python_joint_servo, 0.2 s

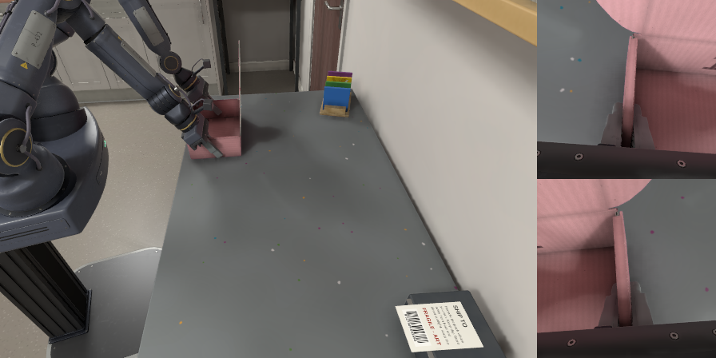R joints -65 78 -39 102 -33 5 96, 481 24 20, 52 -12 -85, -24 -97 -1, 9. L joints 14 47 -4 113 -10 -15 -25, 526 249 35, 57 -13 -81, -23 -97 0, 9. Torso joints 576. Base. Camera 397 -809 629, 21 72 -66, 95 -30 -3
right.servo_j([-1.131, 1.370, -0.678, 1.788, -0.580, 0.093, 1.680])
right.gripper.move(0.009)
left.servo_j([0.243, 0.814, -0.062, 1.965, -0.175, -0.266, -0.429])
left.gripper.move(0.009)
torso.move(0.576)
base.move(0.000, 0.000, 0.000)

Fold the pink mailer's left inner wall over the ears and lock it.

right.servo_j([-1.190, 1.453, -0.733, 1.792, -0.549, 0.042, 1.733])
right.gripper.move(0.006)
left.servo_j([0.253, 0.851, -0.061, 1.941, -0.179, -0.272, -0.429])
left.gripper.move(0.006)
torso.move(0.574)
